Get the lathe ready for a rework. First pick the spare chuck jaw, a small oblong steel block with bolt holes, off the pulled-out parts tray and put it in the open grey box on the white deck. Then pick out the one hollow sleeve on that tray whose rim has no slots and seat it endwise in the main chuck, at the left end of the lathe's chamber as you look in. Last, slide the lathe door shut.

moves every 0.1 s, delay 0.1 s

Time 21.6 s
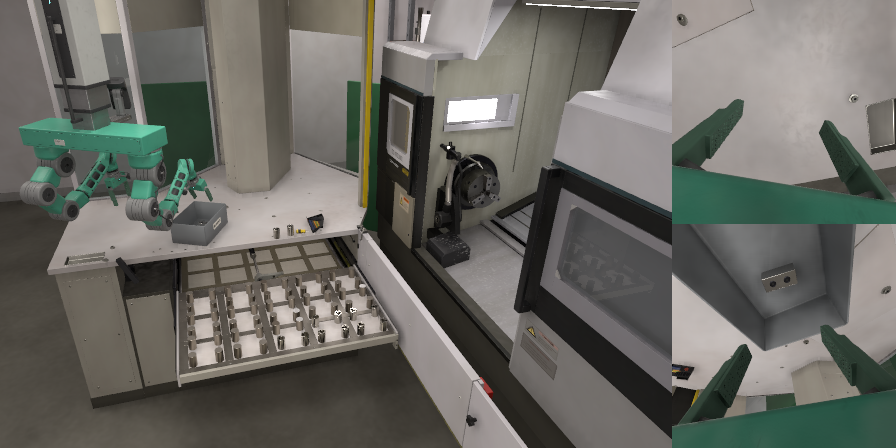C527 R319770869516589543407500536094e296747755 L212768860511599506470509405104e179742773

B485460462
R501500499 B482453455
B480446448
B478441443
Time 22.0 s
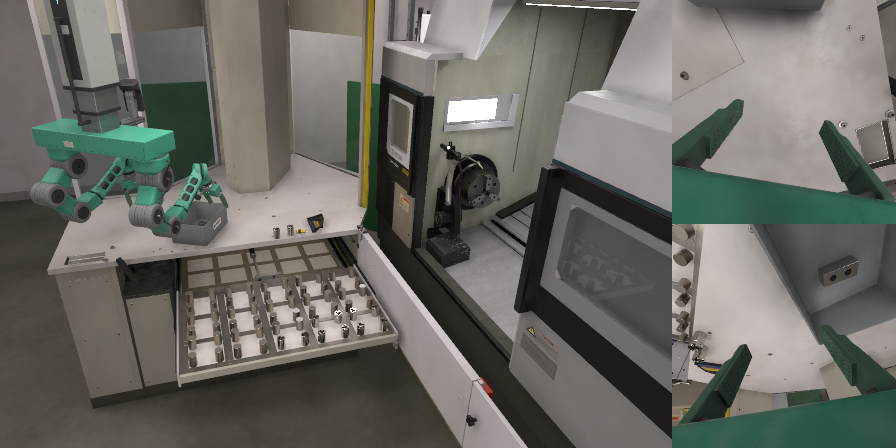C527 R347770847521589541412500547094e308747738 L240768851512599504459509409104e195742769

B477439441
B476438440
B476438441
B477441443
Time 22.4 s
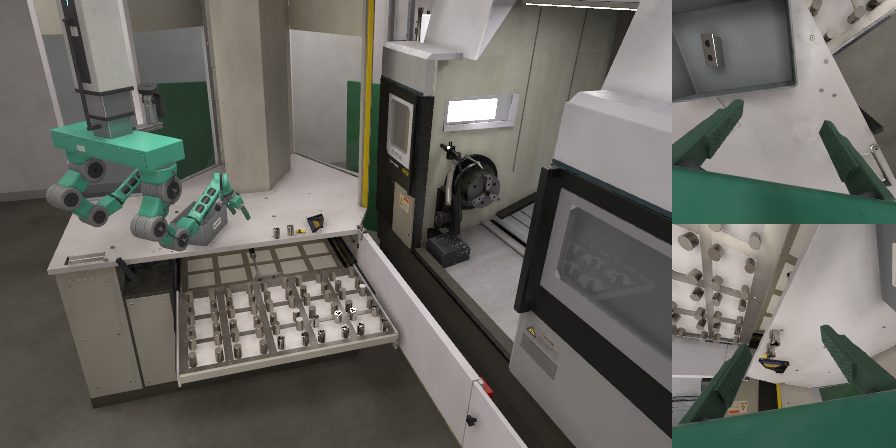C527 R383770808528589536422500562094e325747709 L278768831512599502443508418104e219742760

B478445446
B481451452
B484458459
B488466467
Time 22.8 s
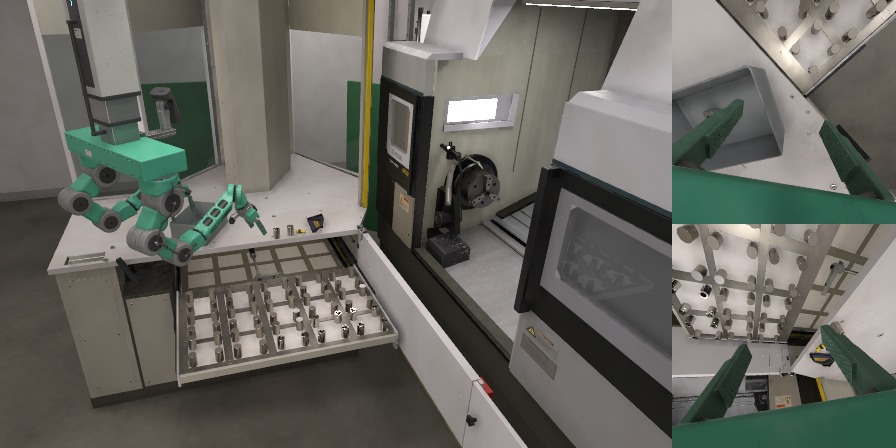C527 R408770769534589531432500574094e336747680 L308769809512599500431508428104e239742747

B492476476
B495486486
hold
hold
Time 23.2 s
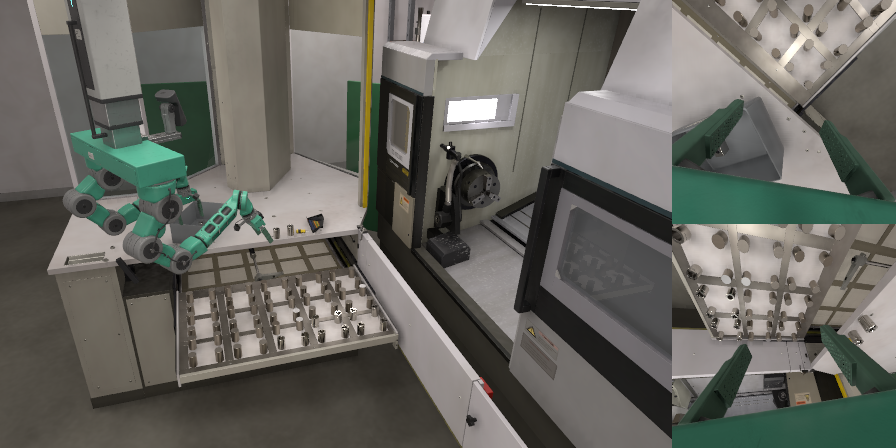C527 R416770753535589529437499578094e339747665 L319769799512599499427509433104e247742740

hold
hold
hold
R502509493500501500466
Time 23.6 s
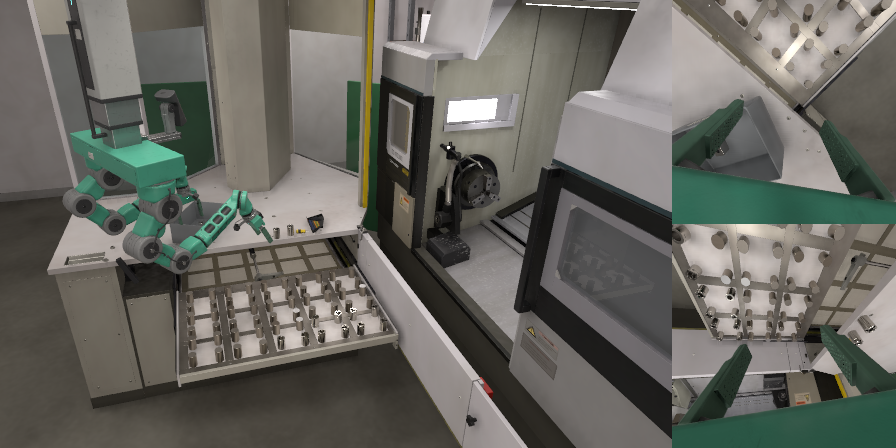C527 R416770754536589529437500578094e339747666 L319768799512599499427509432104e247742740

R504519485
R507531475500502500500
R509536470500503500500
R510541467500503500500
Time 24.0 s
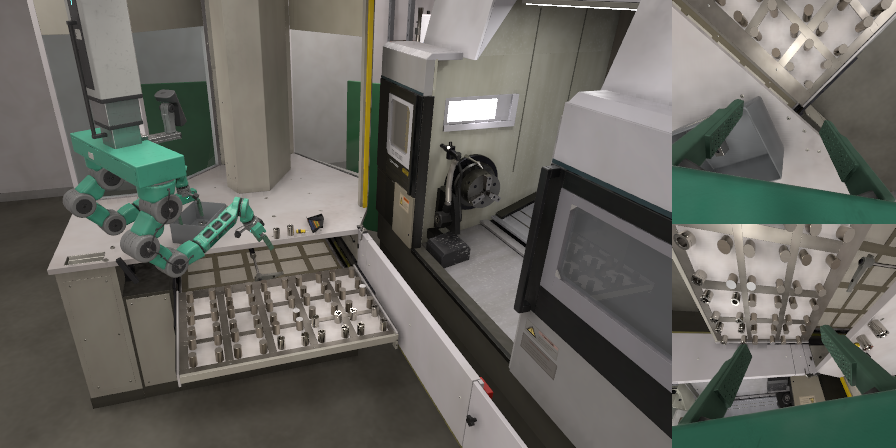C527 R418779747536589528439499579093e336748662 L319768799512599499427509432104e247742740

R509543466500503499500
R510544465500503499500
R509543465500503499500
R510544465500503500500
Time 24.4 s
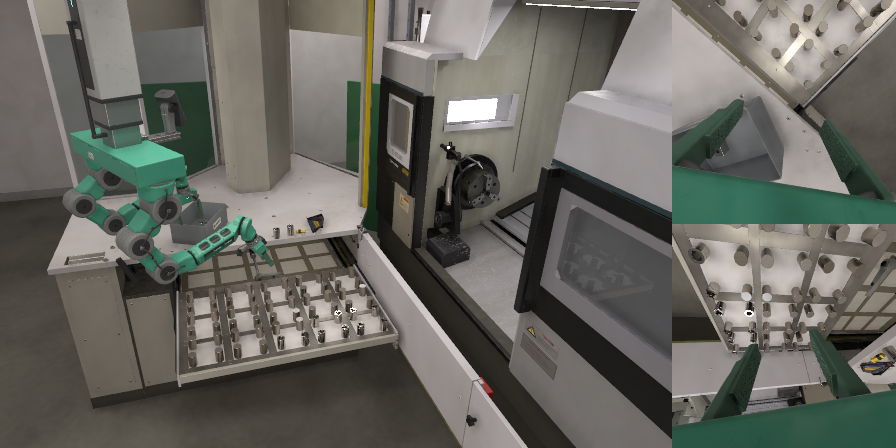C527 R421795734537589527442500581060e329751655 L319768799512599499427509432104e247742740

R510544465500503500500
R510543465500504499500
R510543465500504499500
R509544465500503499500
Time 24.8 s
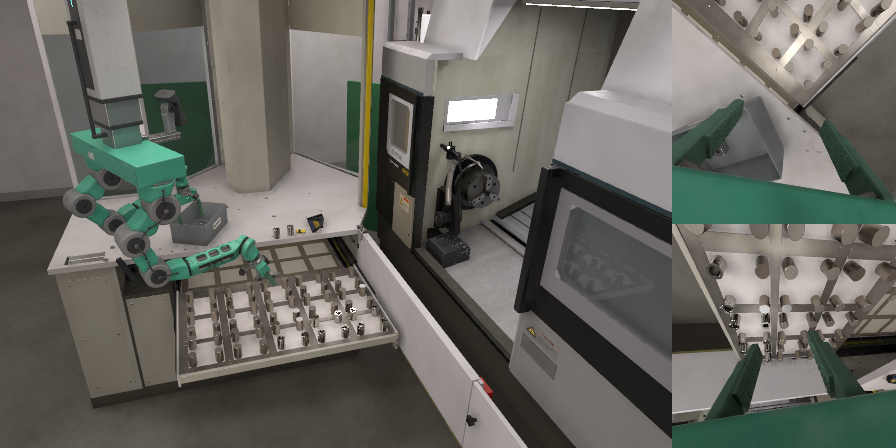C527 R425813720539589525446500584060e322753652 L319768799513599499427509432104e247742740

R510543466500503500500
R510543465500503500500
R511543465500504499500
R510544464500504499500
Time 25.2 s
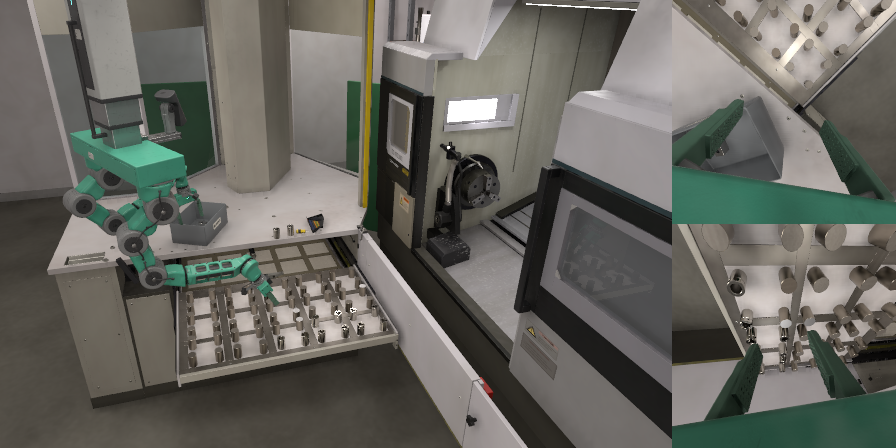C527 R429830706540589524449499586060e319755653 L319768799513599499427509432104e247742740

R509543466500503499500
R509539468500503500500
R508535471500503500500
R507527478
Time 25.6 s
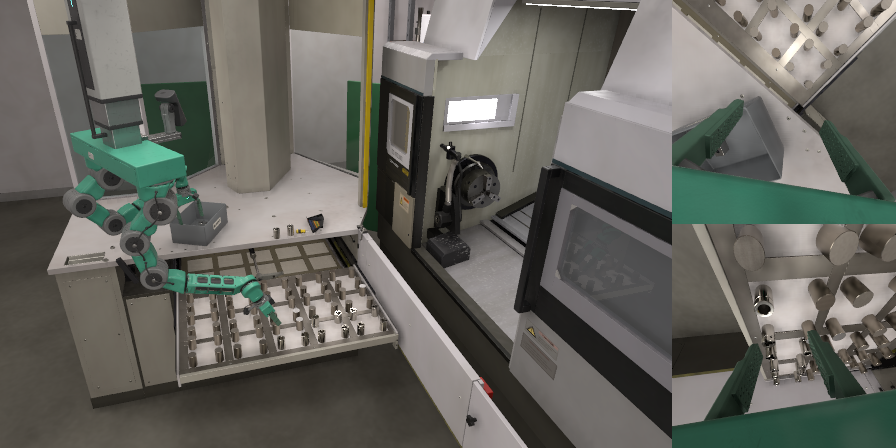C527 R432847693541588523453499588060e320758656 L319768799513599499427509432104e247742740

R504520484
R502510492499501499500
hold
R500500500
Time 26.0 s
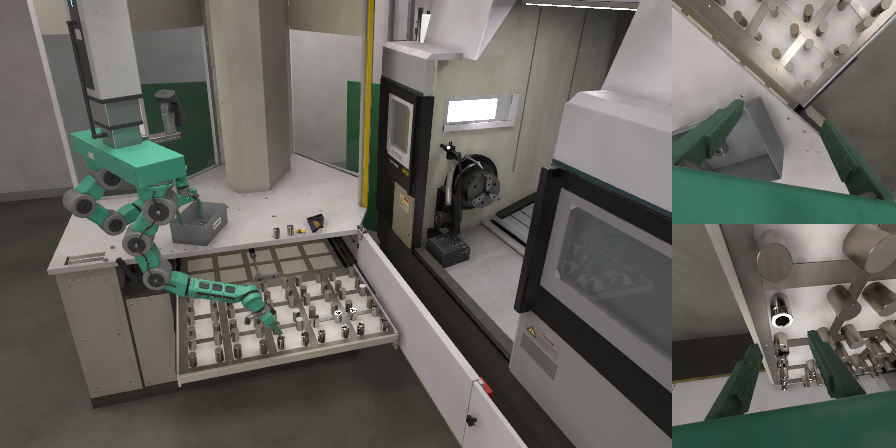C527 R434853687542588522454500589060e322760658 L319768799513599499427509432104e247742740

hold
hold
R504509502
R508518505
R509522506
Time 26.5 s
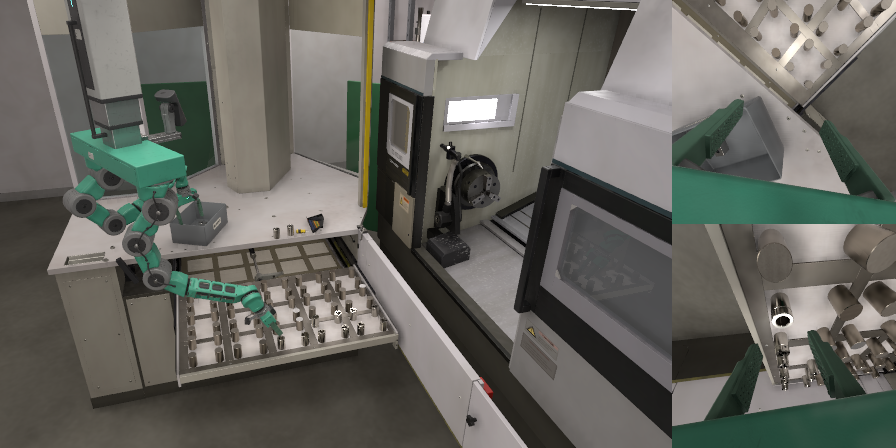C527 R434854687542588521455500589060e322760658 L319768799512599499427509432104e247742740

R507520505
R504519503
R503516502
R502515501
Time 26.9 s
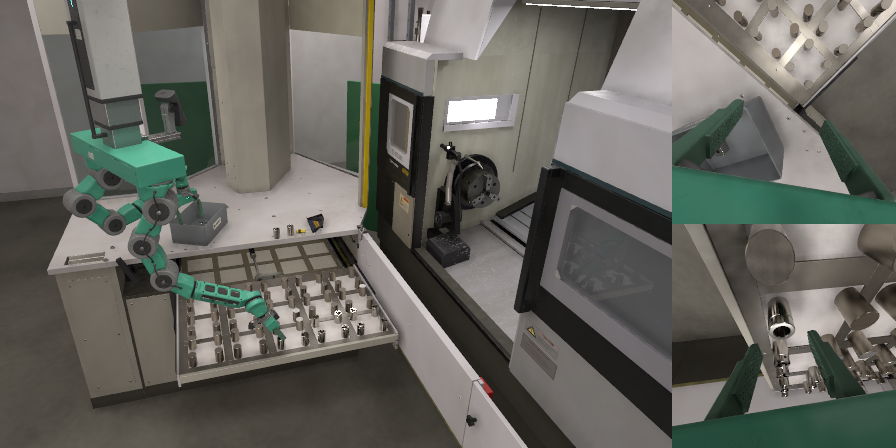C527 R437863689542588521455500589060e329762659 L319768799512599499427509432104e247742740

R502515501
R501515501
R502513501
R501508500
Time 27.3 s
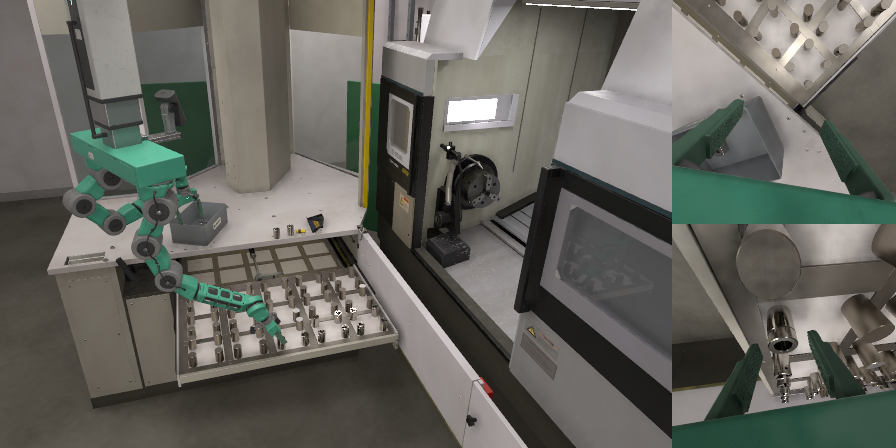C527 R438869690542588521455500589060e332763660 L319768799512599499427509432104e247742740

hold
hold
R499500500500500500460
R500500500500500500460
R500500500500500500460
